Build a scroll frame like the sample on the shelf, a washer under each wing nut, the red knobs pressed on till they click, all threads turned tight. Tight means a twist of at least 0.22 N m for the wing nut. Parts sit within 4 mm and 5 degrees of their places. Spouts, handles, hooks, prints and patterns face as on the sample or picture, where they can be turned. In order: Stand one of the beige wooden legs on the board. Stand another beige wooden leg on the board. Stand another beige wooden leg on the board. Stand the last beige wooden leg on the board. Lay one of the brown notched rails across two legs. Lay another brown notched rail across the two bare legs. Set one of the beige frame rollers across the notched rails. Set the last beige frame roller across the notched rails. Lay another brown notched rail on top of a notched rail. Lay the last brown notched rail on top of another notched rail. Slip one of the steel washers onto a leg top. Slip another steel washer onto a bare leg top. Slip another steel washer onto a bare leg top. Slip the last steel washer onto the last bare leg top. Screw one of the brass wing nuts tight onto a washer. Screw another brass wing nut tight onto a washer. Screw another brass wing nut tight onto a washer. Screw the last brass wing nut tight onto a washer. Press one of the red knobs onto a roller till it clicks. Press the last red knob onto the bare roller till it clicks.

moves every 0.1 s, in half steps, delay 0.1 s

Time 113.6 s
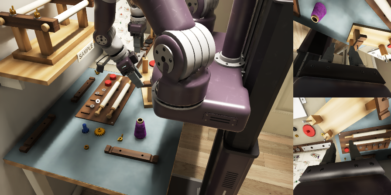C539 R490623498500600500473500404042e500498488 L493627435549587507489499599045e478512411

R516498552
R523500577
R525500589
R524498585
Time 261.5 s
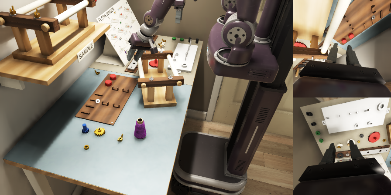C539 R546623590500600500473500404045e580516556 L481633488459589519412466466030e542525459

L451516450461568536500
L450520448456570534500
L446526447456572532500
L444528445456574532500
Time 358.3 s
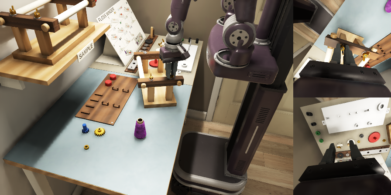C539 R546623590500600500473500404045e580515557 L525635459501600500402501482014e544511452

L502500500500616502500
L502500500500614500500
L502500500502614500500
L502500500502614502500
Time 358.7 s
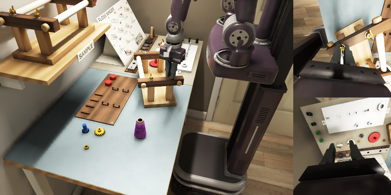C539 R546623590500600500473500404045e580515557 L525635459501600500421501561014e545511452

L502500500502616502500
L502500500500600502500
L500500500500522500500
L500500500500438500531
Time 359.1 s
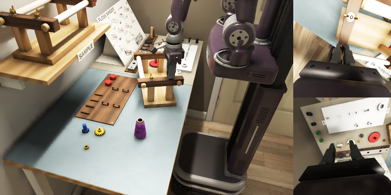C539 R546623590500600500473500404045e580515557 L525635459501600500489500599014e545511452

L502500500500394500500
L502500500500386500500
L502498498500384500500
L502498498500386500500
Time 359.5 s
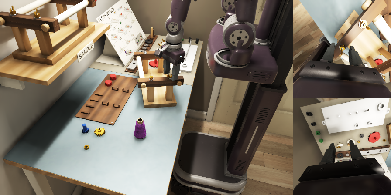C539 R546623590500600500473500404045e580515556 L525635459501600500434501575045e545511452

L502498498500386500500
L500500500500384500500
L500500500500384500500
L502500500500386500500
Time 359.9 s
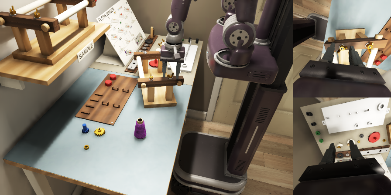C539 R546623590500600500473500404045e580515556 L525635459501600500400501502045e545511452

L502498498500386500500
L502498498500386498500
L502498500500384498500
L500500500500384500500
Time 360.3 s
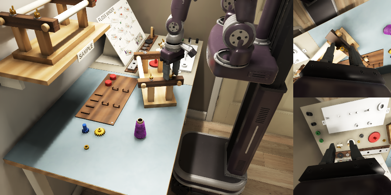C539 R546623590500600500473500404045e580515556 L525635459501600500431501428045e544511452

L502500500500386500500
L502498498500402500463
L502498498500478500500
L502498500500562500500
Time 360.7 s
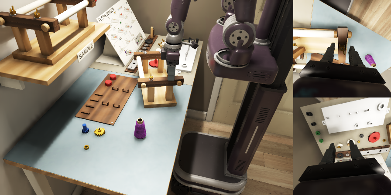C539 R546623590500600500473500404045e580515556 L525635459501600500504500400045e544511452

L502500500500606500500
L502500500500616500500
L502500500500616500500
L502500500502616500500
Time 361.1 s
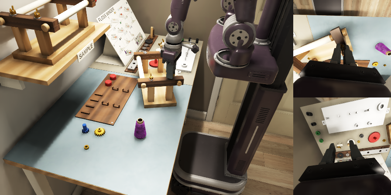C539 R546623590500600500473500404045e580515557 L525635459501600500447501415014e544511452

L502500500502614502500
L502498500502614502500
L502498500500616500500
L502498500500616500500
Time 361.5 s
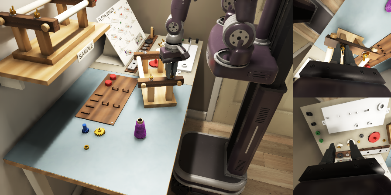C539 R546623590500600500473500404045e580515557 L525635459501600501402501482014e545511452

L502498500500614502500
L502498500502614502500
L500498500502616502500
L500498500500610502500
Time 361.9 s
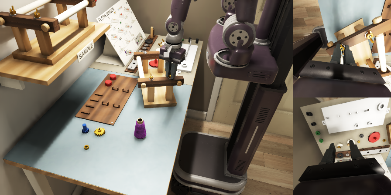C539 R546623590500600500473500404045e580515556 L525635459501600500421501561014e545511452

L502498500500500500500
hold
hold
hold
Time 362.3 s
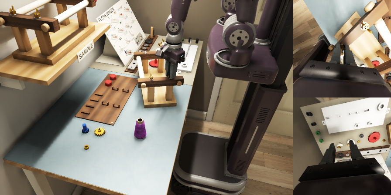C539 R546623590500600500473500404045e580515556 L525635459501600500435501576015e545511452

hold
L502500498500498500521
hold
hold
hold
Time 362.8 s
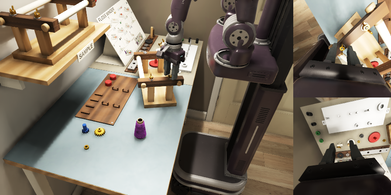C539 R546623590500600500473500404045e580515557 L525635459501600500435501576036e545512452

L502498500
L502488500
L502472500
L500460498
L502456498
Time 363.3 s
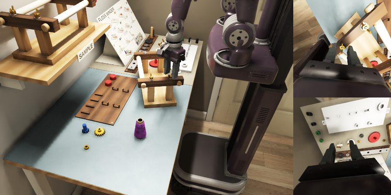C539 R546623590500600500473500404045e580515557 L525633459501600500434501575036e548510451

L502468500
L502484500
hold
hold
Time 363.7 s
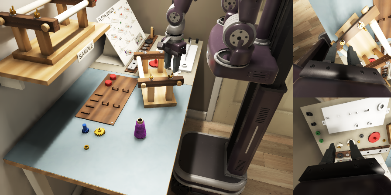C539 R546623590500600500473500404045e580515557 L525626459501600500434500575036e554506449

hold
hold
R495510511500490500500 L492498485500476500500
R489524524500480500514 L481496468500450500500
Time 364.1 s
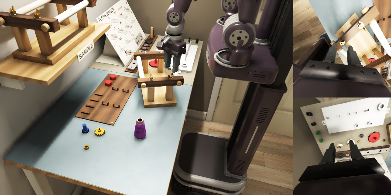C539 R546623590500600500473500404045e580515556 L525626459501600500434501576036e554506449

R481536535500472500500 L473496455500428500500
R478542542500466500500 L468496448498414500500
R474546548502464500500 L466496444498406500500
R475546550502462502500 L468494444498406500500
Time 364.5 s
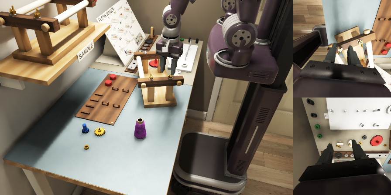C539 R543630597501600500492500400059e574521564 L520626451501600501407501537036e551507445

R475546550502462502500 L468494442498404500500
R476546548502462502500 L466494442498404502500
R476546546502462502500 L466496444498404500500
R476548546502462502500 L466496442498402500500
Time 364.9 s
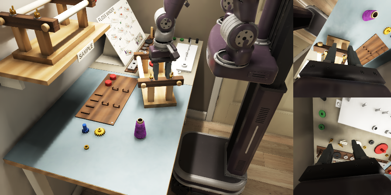C539 R537641607500600500519500402059e567531573 L512625439501600501405501470036e548508440

R478548544502462502500 L468494442498404500500
R480548541502462502500 L468494442498408500500
R483548537502462502500 L471494450498418500500
R484550531502464500500 L476496459498434500500
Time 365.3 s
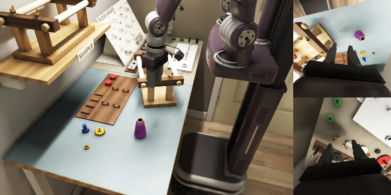C539 R532651617500600501545501411059e562542581 L505624428501600501445501416036e544509435

R489542522502470500500 L486496476498462500500
R493534511500478502500
R499518504500488502500
hold
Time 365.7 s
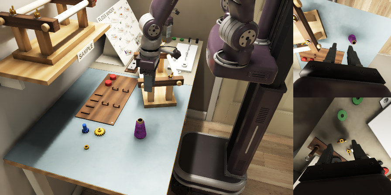C539 R530661621500600501564500423059e559552585 L501624422501600501474501403036e542511432

L502500498
hold
hold
hold
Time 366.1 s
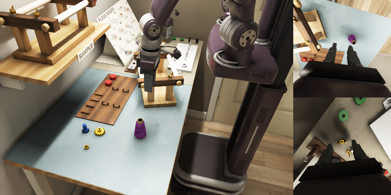C539 R530661622500600501565501424059e559552585 L501624422501600500474500403036e542511432

R502498502
hold
hold
hold
R500498498500494500500
